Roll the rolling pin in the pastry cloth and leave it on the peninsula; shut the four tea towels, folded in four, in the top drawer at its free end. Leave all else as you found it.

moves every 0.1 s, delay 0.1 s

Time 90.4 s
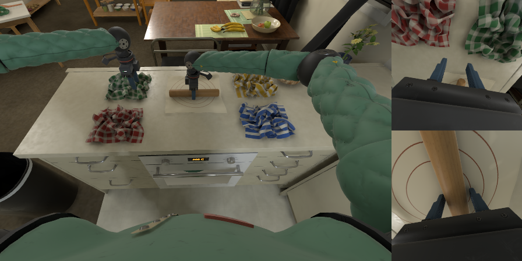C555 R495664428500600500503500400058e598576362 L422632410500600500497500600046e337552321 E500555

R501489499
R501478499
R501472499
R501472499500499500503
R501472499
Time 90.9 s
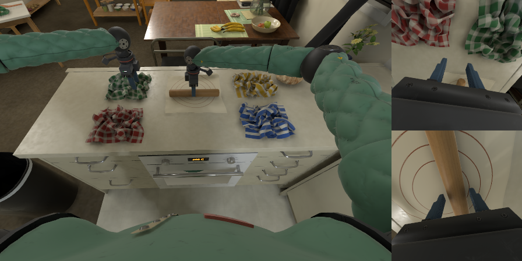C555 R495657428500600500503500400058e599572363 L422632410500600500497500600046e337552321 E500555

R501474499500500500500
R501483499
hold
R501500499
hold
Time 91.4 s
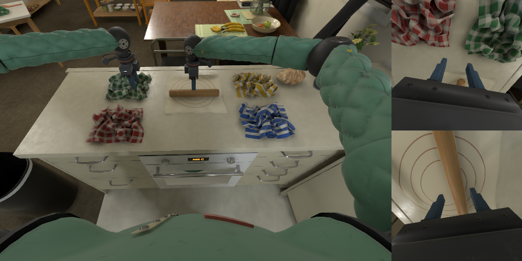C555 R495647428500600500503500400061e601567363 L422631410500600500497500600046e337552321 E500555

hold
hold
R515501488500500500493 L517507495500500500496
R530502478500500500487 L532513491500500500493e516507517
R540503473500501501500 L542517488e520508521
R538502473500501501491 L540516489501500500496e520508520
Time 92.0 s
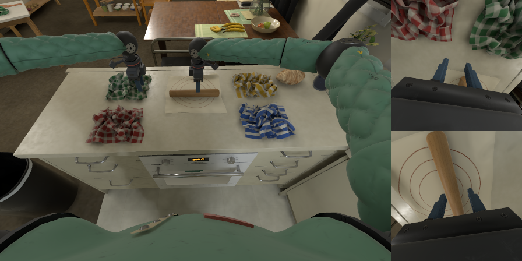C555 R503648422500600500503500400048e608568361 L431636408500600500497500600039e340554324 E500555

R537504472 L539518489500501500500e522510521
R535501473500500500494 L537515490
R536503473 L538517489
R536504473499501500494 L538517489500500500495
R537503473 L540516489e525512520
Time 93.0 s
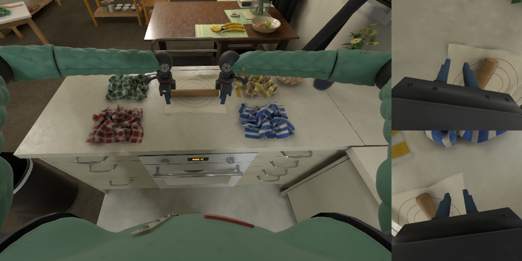C555 R532649401499600500502500400030e640565343 L462649401500600501498499600030e356561340 E500555

hold
hold
R501510499 L501510498
R501520499 L501520498
R500526499 L500526498499500500500
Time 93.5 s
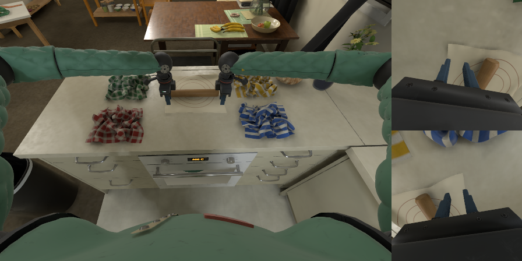C555 R532652401500600500502500400030e640565344 L462652401500600500498500600030e357562340 E500555

R499525500 L500524499
R499525500 L500525498e507513503
R500522500 L501522498e505510502
R500514498 L501514498e506507503
hold
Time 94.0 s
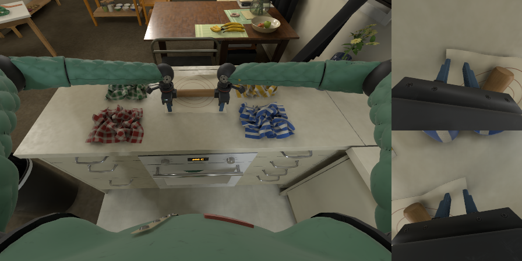C555 R532664401500600500502500400030e638572344 L463664400500600499498501600030e359568341 E500555

R500500499
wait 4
R499500499 L499501500
hold
hold
hold
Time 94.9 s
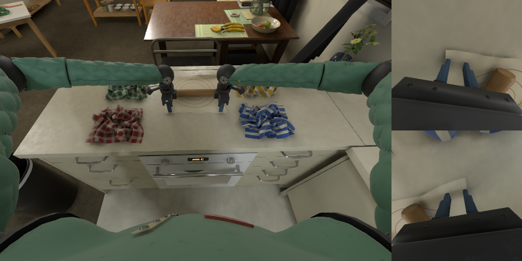C555 R532664401500600500502500400030e638572344 L462664400500600500498500600030e359569341 E500555

R500501499 L500501499
R500503499 L500502499
R500504499 L500503499
R500504499 L500503499
R500503499 L500503499
R500504499 L500504499
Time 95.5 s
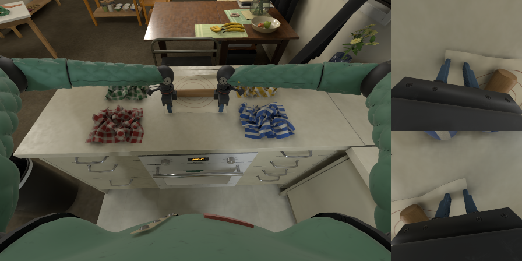C555 R532666401500600500502500400030e638573344 L462665400500600500498500600030e359569341 E500555

R500504499 L500504499
R500505499
R500505500500500500496 L500504499500500499495
L500503500
R500504501500500500490 L500503501500500500490
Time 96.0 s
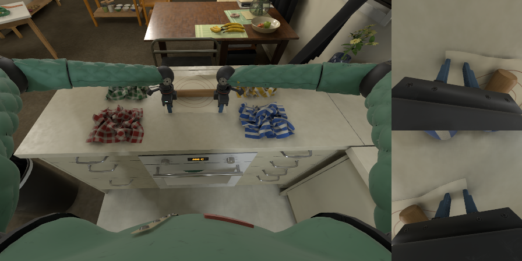C555 R532666402500600500502500400027e637574345 L462666401501600500498500600030e359570341 E500555

R501504502 L500504502
R501504502500500500497 L500503502500500500490
R501503501 L500503501
R500503501501500500494 L500503501500500500490
R500503502 L500503501
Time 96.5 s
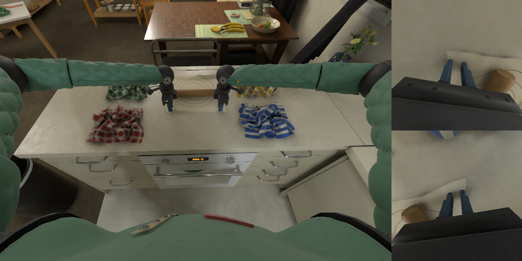C555 R532666403500600500502500400013e637574345 L463666402500600500498500600014e360570342 E500555

R501503501500500500496 L500503501500500500496
R501503501 L499503502
R501503502500500500497 L499502502500500500495
R501504502 L499503502
R501504502 L500503502501500500495
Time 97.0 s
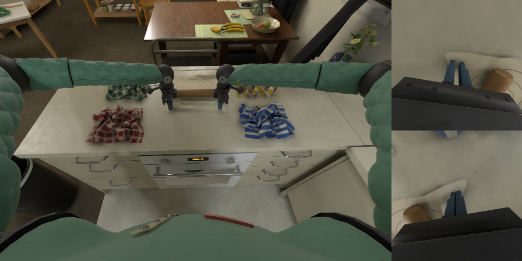C555 R532666405500600500502500400002e636574345 L463666403501600499498501600010e360570342 E500555

R501503501 L500503502501500500495
R501503501
hold
hold
R501504499
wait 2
R501493502498501500500 L498493502497500501500
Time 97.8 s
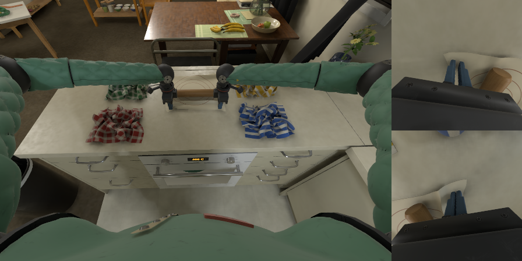C555 R532666405500600500502500400002e636574345 L463666404501600500498500600009e361570342 E500555

R501482504495501500500 L498483504495500501500
R500477505494501500500 L499479506494500500500
R499478505494500500500 L499479505494500500500
R499480506494500500500 L499481506493500500500
R499483507494500500500 L499483507493500500500
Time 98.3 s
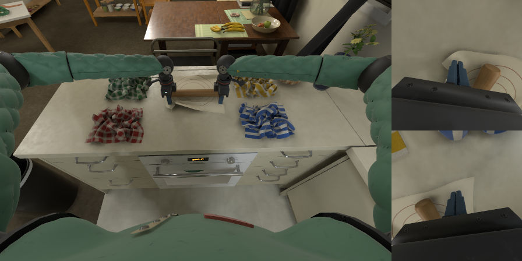C555 R532658407500600492501492400001e635570346 L462658406500600492498508600002e362567343 E500555

R499485510493500499500 L499484510494500500500
R499486512493500500500 L499486511494500500500e514495510
R499488512494500500500 L499488513493500500500e515496510
R499490512494500500500 L499490513493500500500e517498511
R499492512494500500500 L499492512494500501500
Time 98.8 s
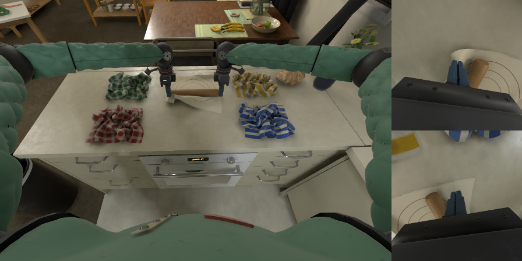C555 R531649414500598479501479402001e628567351 L461649413501598478498522598002e367563347 E500555

R499493513494500500500 L499493513494500501500
R498495513494500500500 L499495513494500500500
R498497514494500500500 L499497513494500500500
R499499513494500500500 L498499513494500500500
R499500512493500500500 L499500513494500500500
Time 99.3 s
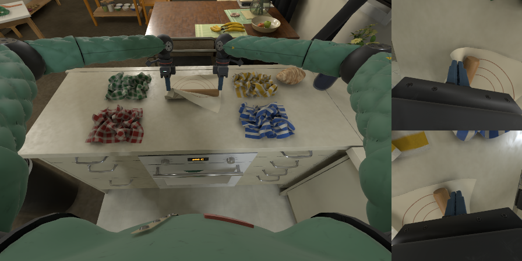C555 R530646420500595469501469405001e622568354 L460646419500595468498532595002e373564350 E500555

R500502511494500499500 L499502511494500500500
R499503511494500499500 L500503510494501500500
R499504510494500500500 L499504510494500500500
R499505509494500500500 L498505509494500501500
R499506507494500500500 L499506508494500500500
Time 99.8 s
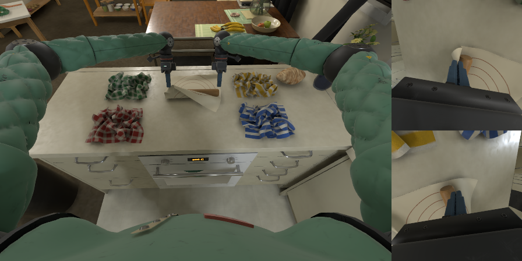C555 R530647427500590457501457410001e611570359 L460647426501590457498543590002e383567355 E500555

R499506506494500500500 L499506507494500500500e524508508
R499506506494500500500 L499506505494500500500e524508508
R499506505494500500500 L499506504494500500500e525508509
R499507503494500500500 L499507503494500500500
R499506501494500500500 L499506502495500500500
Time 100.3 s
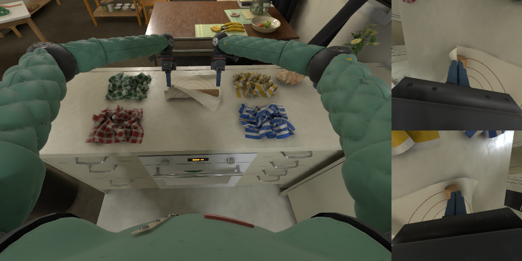C555 R529650431500585447501447415001e603573361 L459650430501585447499553585002e390570357 E500555

L499504500497500500500
R500502499
R500500499
hold
L500500499
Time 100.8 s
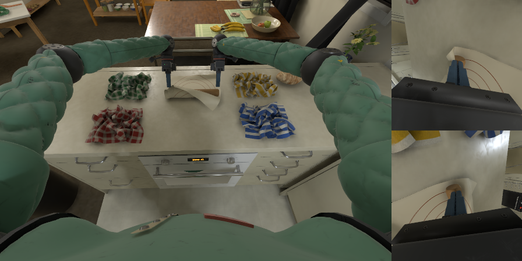C555 R529652431500582443501443418001e599575362 L459652430501582443499557582002e393572358 E500555

hold
hold
hold
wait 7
R500492498502499500540 L501498497502500501500
R499485496505499500540 L501495496505501501500
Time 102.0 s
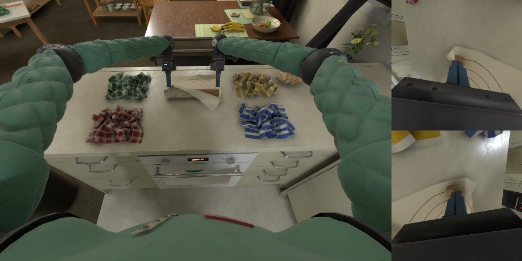C555 R529652431500582443501443418001e600574362 L459652430501582443498557582002e393571358 E500555

R500485495506499500540 L501493495506501500500
R501490493506499500540 L502493493506500500500
R501493492506500500524 L501495492506500500500
R501494492507500500500e511492497 L501495492507500500500
R502495491507500500500 L501495491507500500500
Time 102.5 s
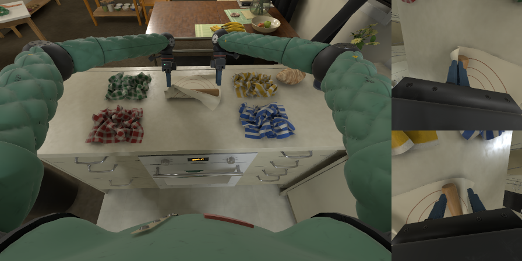C555 R529646429501587451502451413050e607570360 L460649428500587451499549587002e387568356 E500555

R501495489506500500500 L501495489506500500500
R502497488506500500500 L501496488506500500500
R501497488506500500500 L501497487506500499500e490496496
R502498486506500500500 L502498487507500499500e489496495
R501499485507500501500 L501500486507500500500e488497494
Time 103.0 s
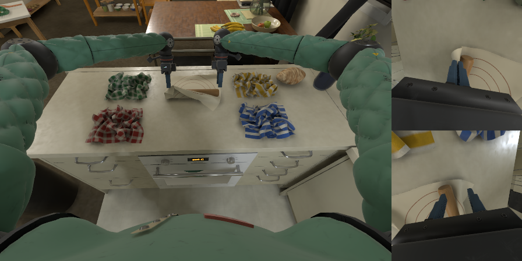C555 R530644424502593462502462407050e616566357 L460647423500592462499538592002e378565353 E500555

R501502485507500501500 L501502485506500500500e490499495
R501503485506500500500 L501502485506500500500
R502504484506500500500 L501503485506500500500
R501506484506500500500 L501506484506500500500
R502508485506500500500 L501508484506500500500
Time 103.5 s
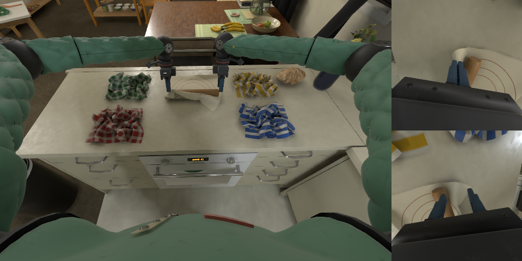C555 R530644417501596474502474404050e625565353 L461647416500596473499527596002e370563349 E500555

R501510485506500500500 L501510485506500499500
R501512485506500500500 L501512486506500500500
R501514486507500500500 L501514486507500500500
R501515488507500500500 L502515487507500500500
R502516489506500500500 L501516488506500500500e495505496
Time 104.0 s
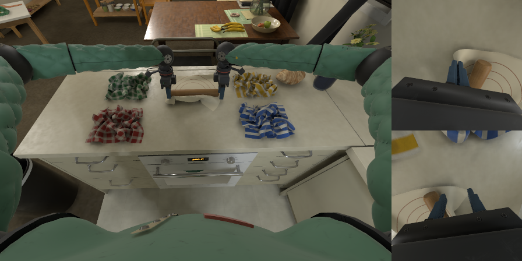C555 R531650410501599485502485401050e632567349 L462653409500599485499515599002e364564345 E500555

R502519490506500501500 L501518490506500500500e497506497
R501519492506500501500 L501519492507500500500e499508498
R501511491507500500500 L501517492507500500500e499508498
R501503491506500500500 L501513493506500500515e497506497
R501499494504500500500 L501506495504500500500e499502499
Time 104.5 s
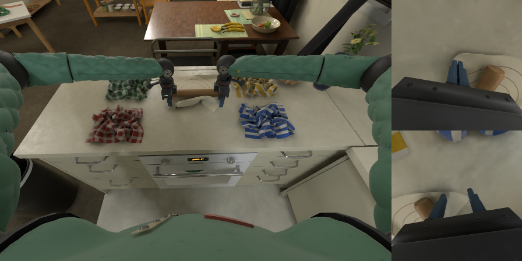C555 R532658405500600497502497400050e636570345 L462662404499600496499504600002e361567342 E500555

L500502497502500500531
L500499498
L500499498500500500525
L500498498
L500497498
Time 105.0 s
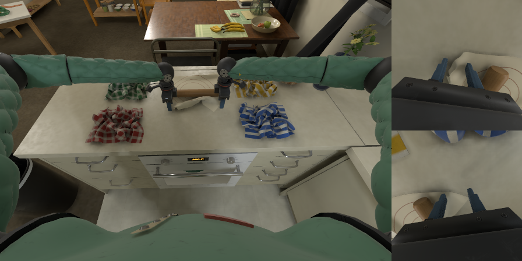C555 R532658404500600500502500400050e638570344 L462663403499600500499500600050e360567342 E500555

R500500498 L500490498
L500484499
L500487499
L499495499
hold
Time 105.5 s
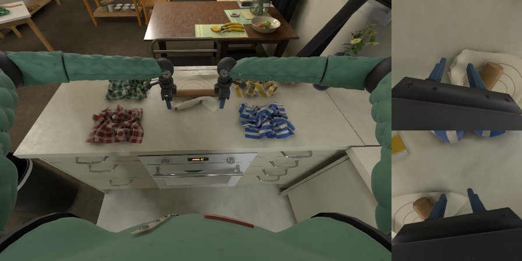C555 R532658404500600500502500400050e638570344 L462658403499600500499500600050e359565342 E500555

hold
R496499500500507500500 L501500500
R493498501500513500500
R492498502500515500500 L500499501
R492498502500515500500e491501506
